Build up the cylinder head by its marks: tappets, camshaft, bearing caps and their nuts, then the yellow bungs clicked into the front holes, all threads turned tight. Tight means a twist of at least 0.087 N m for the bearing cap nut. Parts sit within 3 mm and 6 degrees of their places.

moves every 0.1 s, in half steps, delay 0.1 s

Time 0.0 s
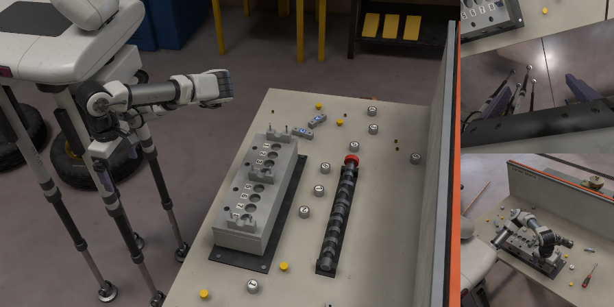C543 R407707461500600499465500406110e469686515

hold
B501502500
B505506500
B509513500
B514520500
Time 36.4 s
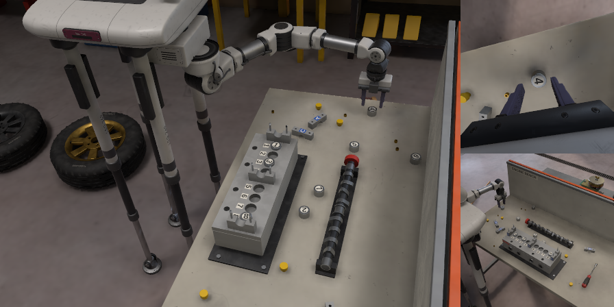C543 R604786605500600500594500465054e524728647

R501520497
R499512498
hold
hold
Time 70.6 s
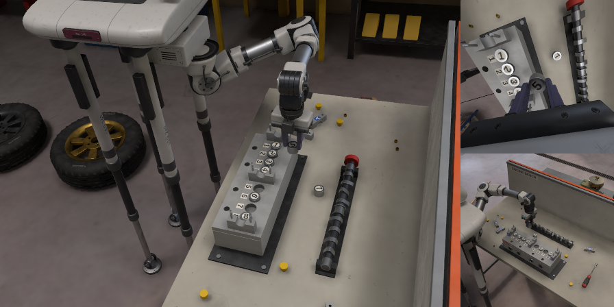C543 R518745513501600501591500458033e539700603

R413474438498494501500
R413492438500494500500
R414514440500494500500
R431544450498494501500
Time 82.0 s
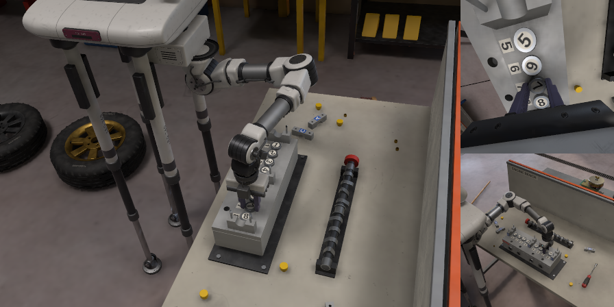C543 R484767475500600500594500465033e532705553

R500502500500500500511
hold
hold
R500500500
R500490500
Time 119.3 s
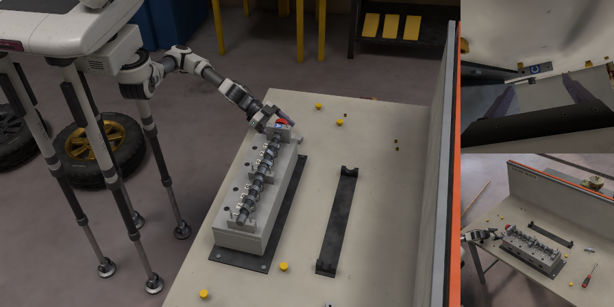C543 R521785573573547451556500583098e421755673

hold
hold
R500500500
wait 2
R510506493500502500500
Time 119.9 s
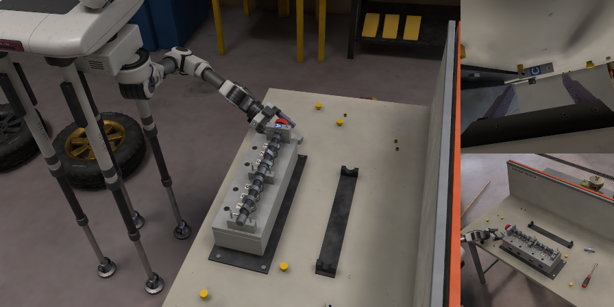C543 R521786573573547450556500583098e421756672

R517512486
R522516483498502501500
R522516483
R519514485499502498500
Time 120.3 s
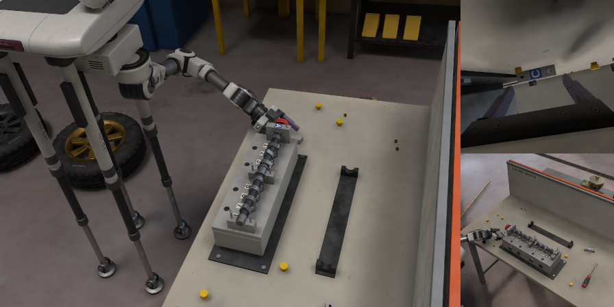C543 R525788570572547449557500582098e424758671

R518512488e518504491
R515510490e517500493
R510508493e513502494
Re503502498
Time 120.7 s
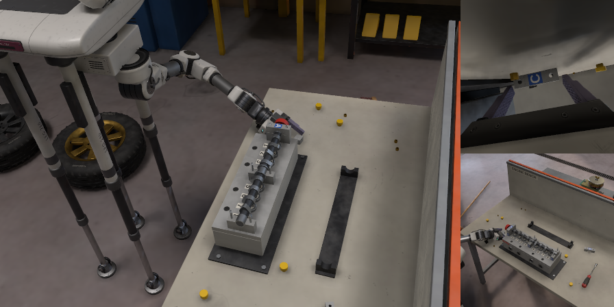C543 R528791568572546448558500581098e428759668

R502500499
hold
hold
R500500500500500500470
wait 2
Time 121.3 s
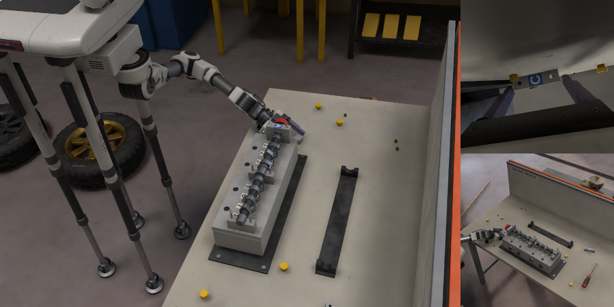C543 R529791567572546448558500581098e429759668

hold
hold
hold
hold
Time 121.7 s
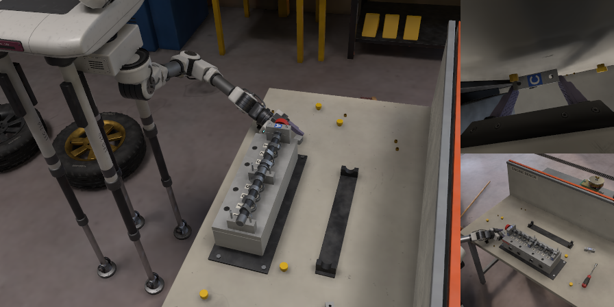C543 R529791567572546448558500581080e429759668

hold
R500498500
R501484504
R504466509501498502500
R507442517504490507500
R509422521509482513500
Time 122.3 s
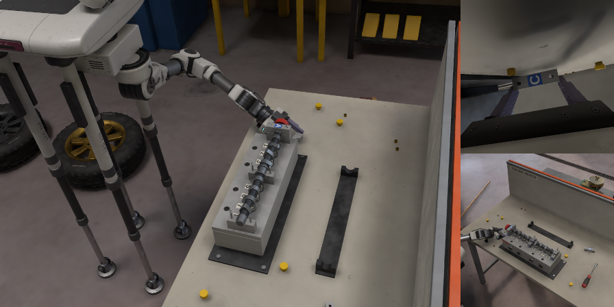C543 R529788568572547449558500582080e430756669

R509406521512474518500e546414500
R507398517512470521500e557400488
R503396508511468524500e562392478
R498396497511468527500
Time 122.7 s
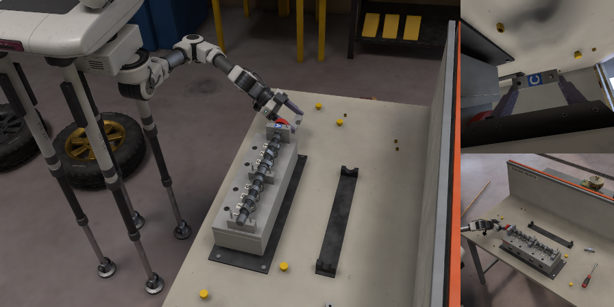C543 R531769573573559466542500591080e438740669

R491400482509468528500
R484406470509466528500
R475416452507464529500e570396414
R469428436504464531500e567406402
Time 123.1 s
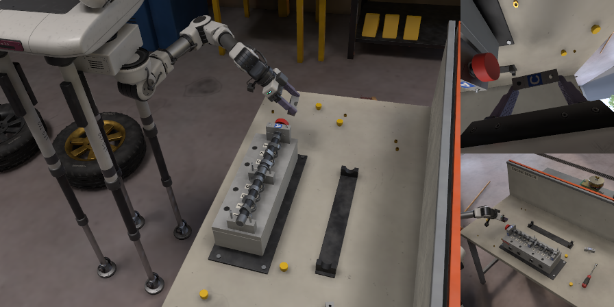C543 R529748569565575487519500598080e453717659

R464444425502464532500
R460456419501462533500
R458468412498462533500
R456476409495462532500
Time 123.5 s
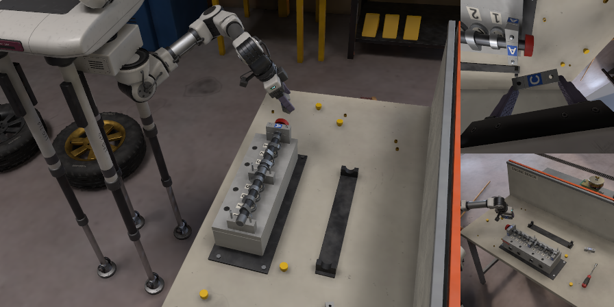C543 R522735554546588504492500600080e467700637

R456484409492462532500
R458488408491462530500
R457494406490464531500
R455498405486464529500
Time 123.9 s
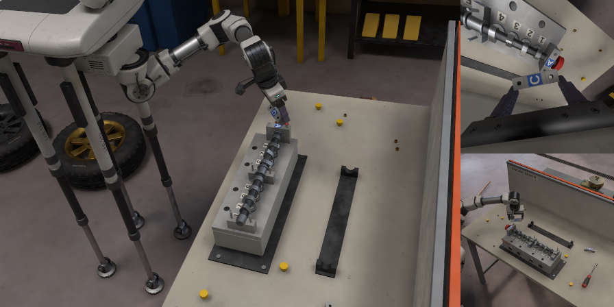C543 R512731534522597509464500593080e475695614

R455502405483462528500
R454504406482462527500
R455506405481464525500e512526442
R455506405480464523500e510530447
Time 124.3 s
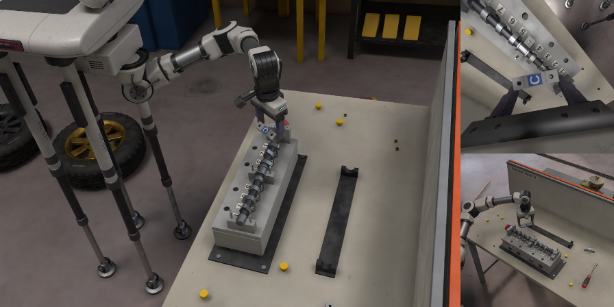C543 R503731513500600500439500579080e479697598

R454508403478466522500
R454510403477466520500
R454512403475466517500
R456514402476468514500
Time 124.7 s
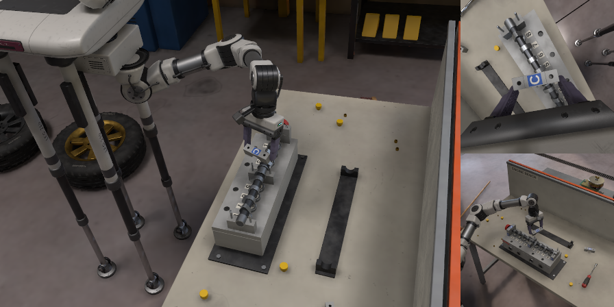C543 R493733492486597483421500561080e481703587

R456516402477470513500
R457522404477472513500
R460530409481478508500
R467536419486484504500
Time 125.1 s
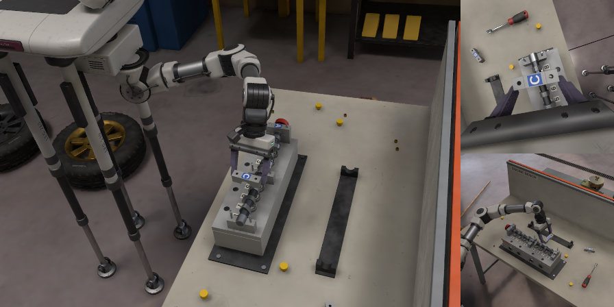C543 R484736471482591463409499542080e482708580

R478540445e499528469
R489540473
R497528492
R500514500
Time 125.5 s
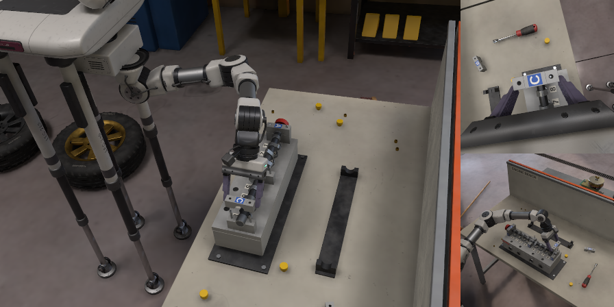C543 R479745459483588456406499535080e481713573

R501506502
hold
hold
hold
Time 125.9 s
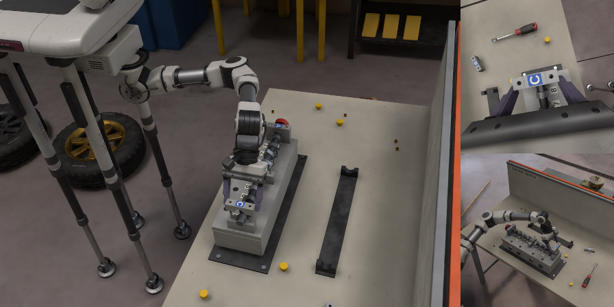C543 R479747459483588456406500535080e482714573

hold
R498500501
R497504502
R497508502
R499512503
R501512502
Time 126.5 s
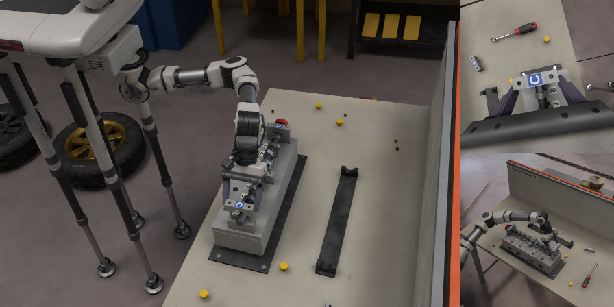C543 R479748459483588456406500535080e482714574

R500512500
R499510498
R500512500
R500510500
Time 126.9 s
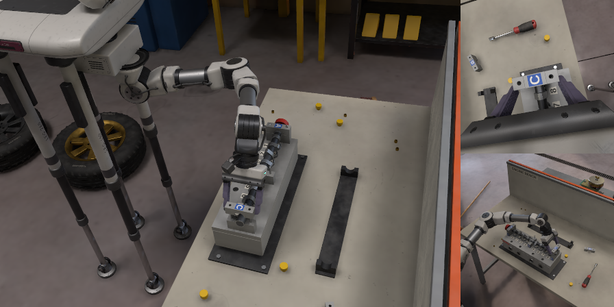C543 R479750459483588456406500535080e482716574

R498510501
R498510501
R500512500
R501512502
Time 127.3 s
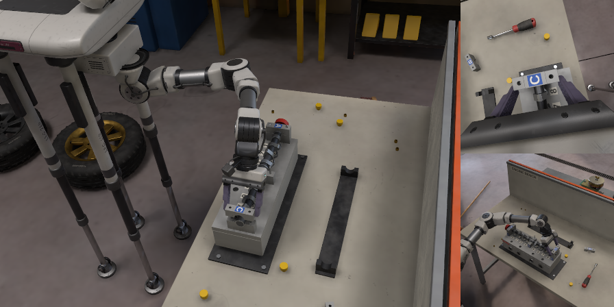C543 R478753459483588456406500535080e482717574

R501510502
R501510502
R500512500
R500512500
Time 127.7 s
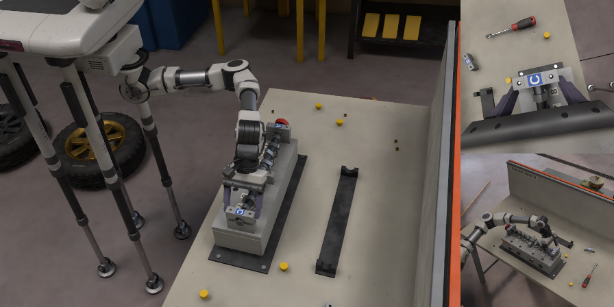C543 R478755459483588456406500535080e482718575

R500510500
R501508502
hold
hold
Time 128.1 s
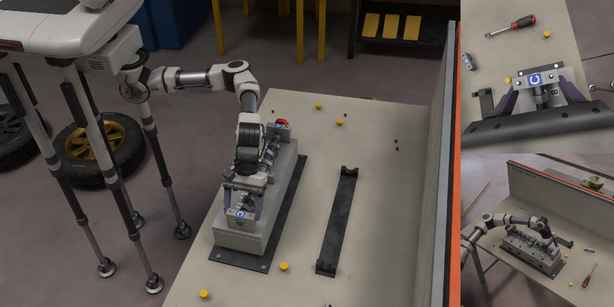C543 R479757459484588456406500535080e483719575

R500504500
R500508500
hold
R500508500
hold
hold
R500500500500500500500
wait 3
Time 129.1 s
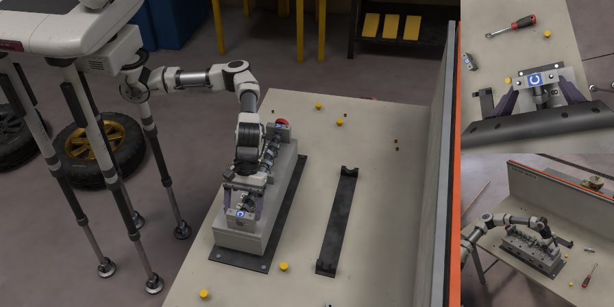C543 R479757459484588455406501535080e483719575

R500502500500500500515
hold
hold
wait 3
R500496500506500498500
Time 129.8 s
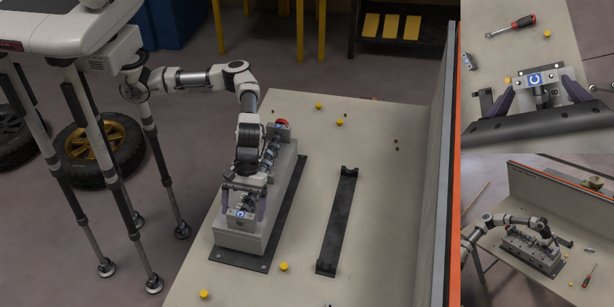C543 R479757459484588455406501535095e483719575

R502488503523500492500
R503474508537500487500
R504450509542500484500
R504440509542500484500
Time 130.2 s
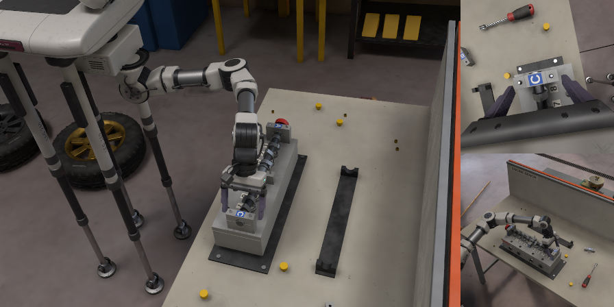C543 R479755460488594469406500535095e480712568

R504448509541500482500
R503466508534500487500
R502484506519500492500
hold
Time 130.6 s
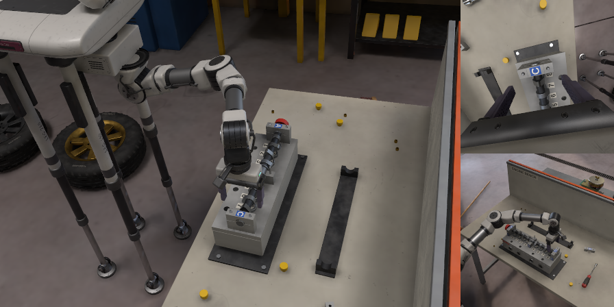C543 R480744462499600497406500535095e471700553

R501500502
hold
B501499500
B505495500
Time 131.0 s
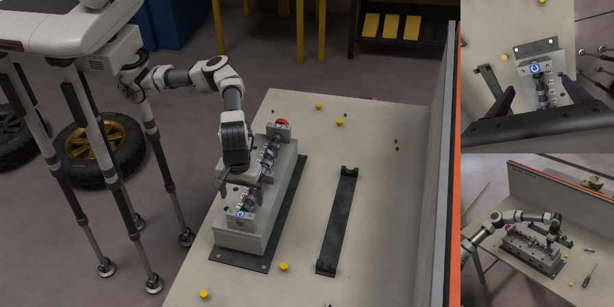C543 R480744462500600500406500535095e470699552

B512488500
B520481500
B527474500
B533469501
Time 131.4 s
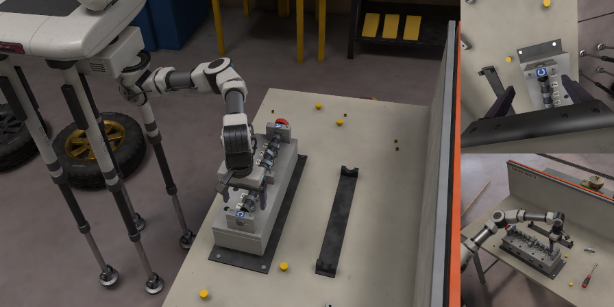C543 R482743457500600500406500535095e473699546

B537465501
B540462501
B542460500
B543460500
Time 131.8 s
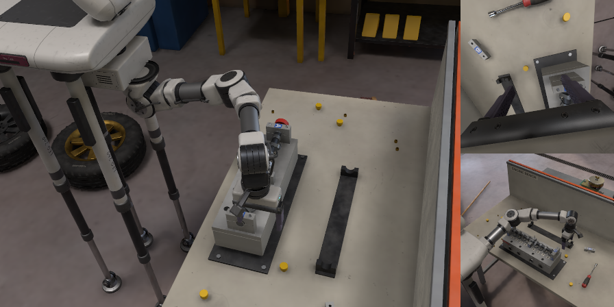C543 R492744438500600500406500535095e483699527

B542460501
B540462501
B536466501
B531471500
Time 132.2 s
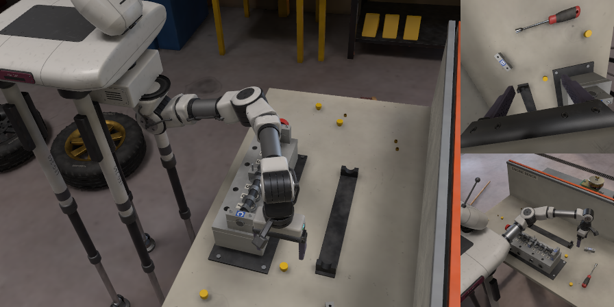C543 R503744415500600500406500535095e494699505

B526476500
B520481500
B512488500
hold
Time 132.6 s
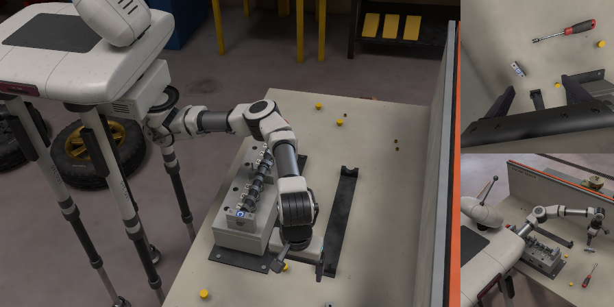C543 R511744401500600500406500535095e501699491

hold
hold
hold
hold
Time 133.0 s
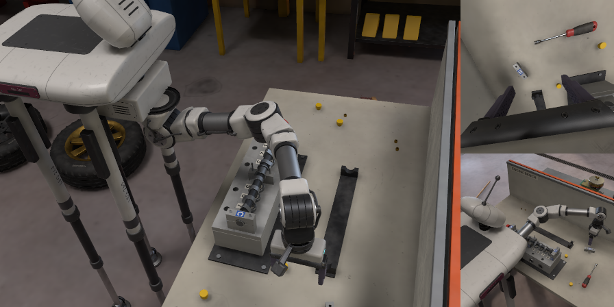C543 R511743400500600500406500535095e501699489

hold
hold
R509514499500512500508
R518530498500528500500
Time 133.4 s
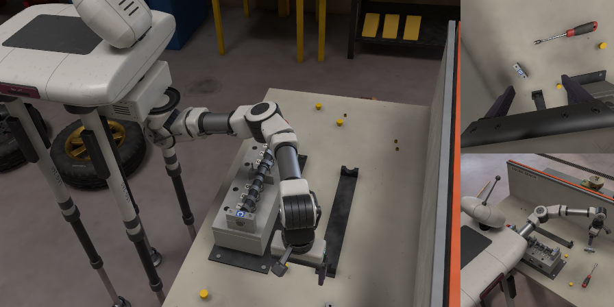C543 R511744400500600500407500535095e501699489

R528548496500546500500
R537560494500558500500
R542570494500566500500
R543574493500570500500
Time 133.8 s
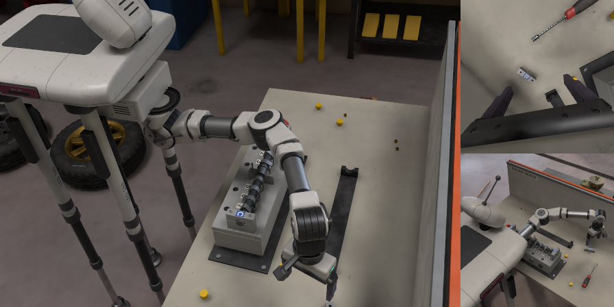C543 R518755399500600500425500566103e503705488

R543574493500572500500
R542574494498572501500
R541574497498570501500
R535570496500566500500
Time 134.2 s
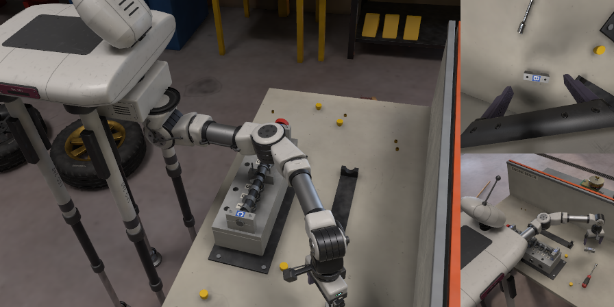C543 R527771398499600500469500595103e504715486

R522556497499546498500
R511540498499524498500
R503524501500510500500
R499512498
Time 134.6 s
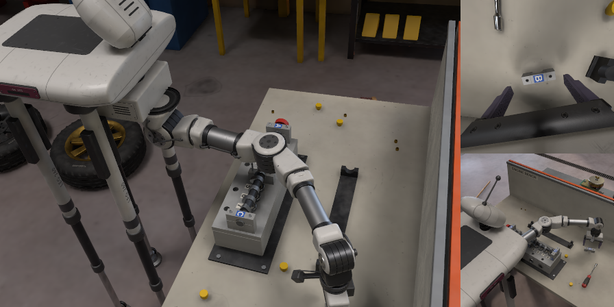C543 R532782397500600500497500600103e503722484

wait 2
R500500500
hold
R501502502
R502516503500502500500
R503530505
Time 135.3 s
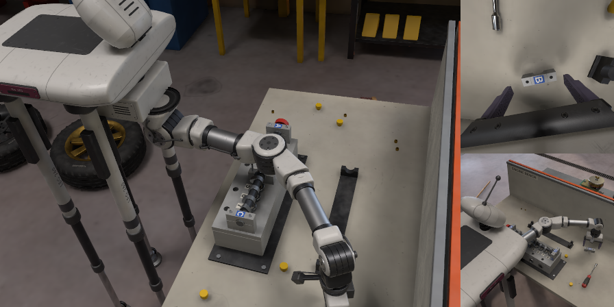C543 R531783397500600500498500600103e503723483

R502536503500502500500
R502534503500502500500
R501532502
R500528500
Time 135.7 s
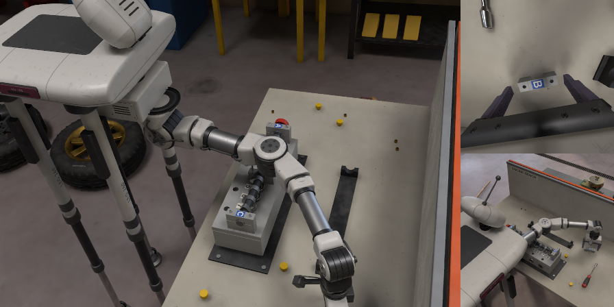C543 R532790398500600500500500600103e504726484

R500516500
hold
R500500500
hold
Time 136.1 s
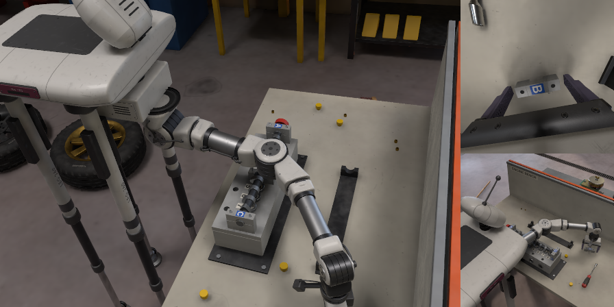C543 R532793398500600500500500600103e504728484

R500500500500500500466
hold
hold
hold
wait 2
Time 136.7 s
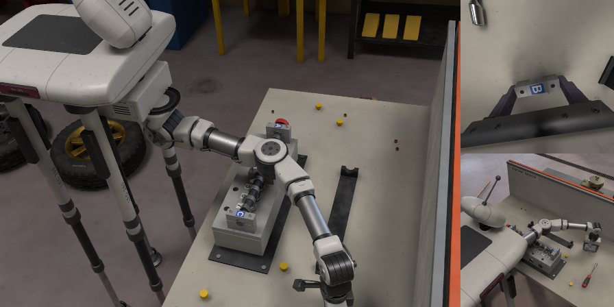C543 R532793398500600500500500600083e504728484

R500496500
R500482500499502498500
R497464507499506498500
R489450534500522500500
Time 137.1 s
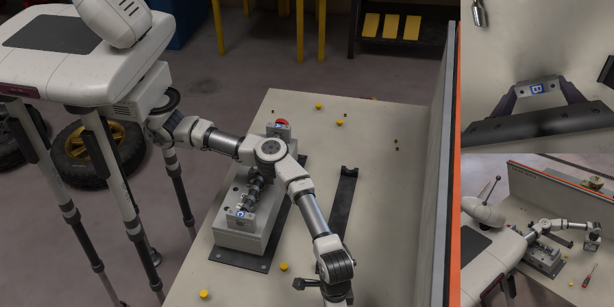C543 R532791398500600500501500600080e504727484

R477446563501538502500
R472444584501546502500
R469444590501550502500
R468444596501550502500
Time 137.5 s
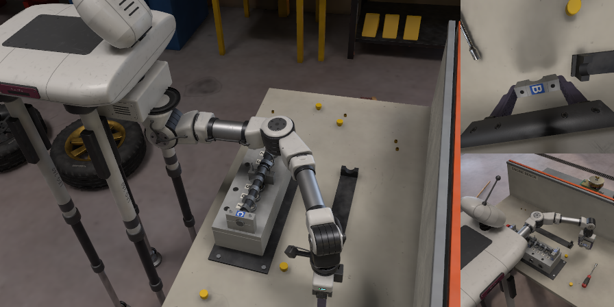C543 R527780412501600500528500596080e510720499

R468444596501550502500
R468444596499552503500
R467444594501552502500
R467444594501552502500e501480591
